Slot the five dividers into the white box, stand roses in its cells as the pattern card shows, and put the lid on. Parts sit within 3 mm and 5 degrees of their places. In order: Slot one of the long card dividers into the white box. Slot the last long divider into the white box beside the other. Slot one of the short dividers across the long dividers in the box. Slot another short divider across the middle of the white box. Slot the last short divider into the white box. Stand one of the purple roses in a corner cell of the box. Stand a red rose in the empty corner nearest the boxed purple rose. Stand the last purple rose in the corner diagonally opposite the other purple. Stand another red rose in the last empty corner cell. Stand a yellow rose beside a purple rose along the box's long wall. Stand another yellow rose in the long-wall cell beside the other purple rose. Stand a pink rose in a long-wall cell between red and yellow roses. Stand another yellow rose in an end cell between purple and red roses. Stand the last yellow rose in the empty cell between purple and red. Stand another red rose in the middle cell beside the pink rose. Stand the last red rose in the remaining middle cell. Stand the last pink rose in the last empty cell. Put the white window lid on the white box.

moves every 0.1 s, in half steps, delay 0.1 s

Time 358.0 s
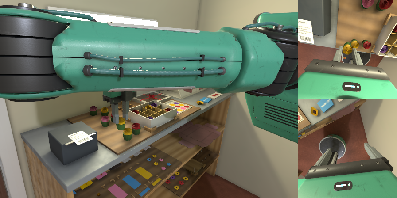C519 R644531509500600500582500558110e733493486 L483571406500600500566500575033e464506314

L564496571
L566500572e480486603
L566500572e486484607
L564498573e491486605
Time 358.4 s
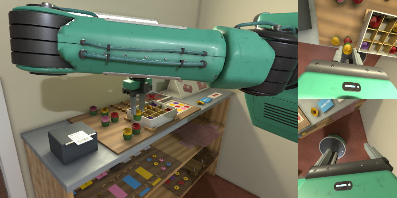C519 R644531509500600500582500558110e733493486 L496572421500600499566501575033e460503337

L564500571
L560500568
L556498563
L543498547
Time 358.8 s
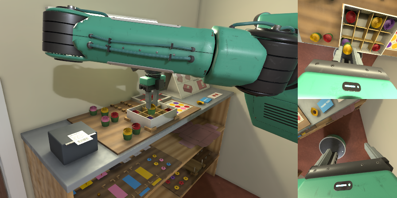C519 R644531509500600500582500558110e733493486 L511572438500600500566501575033e461502359

L527500528
L511500511
hold
hold
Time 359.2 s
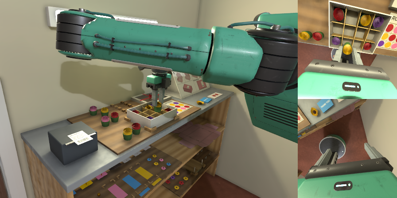C519 R644531509500600500582500558110e733493486 L513572441500600500566500575033e462502365

hold
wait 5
L498498496
hold
hold
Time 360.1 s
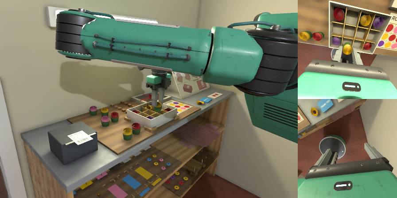C519 R644531509500600500582500558110e733493486 L513572441500600500566500575033e462502364

hold
L499512498
L499530498
L501546497e502516510
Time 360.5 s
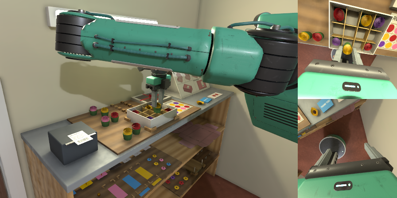C519 R644531509500600500582500558110e733493486 L513576441500600500566500575033e462504365

L501552497
L501540497
L501524497
L501512497
